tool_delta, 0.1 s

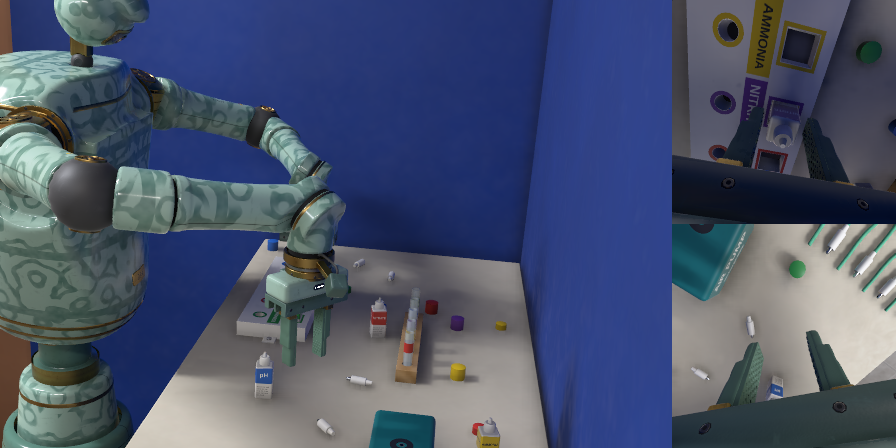R -16 565 1143, 0 100 0, -76 0 -65, 44. L -25 669 1703, 0 100 0, 99 0 -14, 40. Base. Camera 731, 2 31 95, 100 -5 0

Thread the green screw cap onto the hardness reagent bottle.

R518511535501500469500 L524503471500500498500 B500500500
